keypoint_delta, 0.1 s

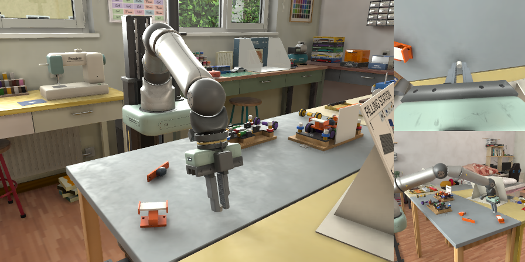R 48 345 568, 13 97 -23, 86 0 51, 13. Camera 373, 0 31 95, 100 0 0

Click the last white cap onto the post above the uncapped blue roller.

R498490545511500506489500494
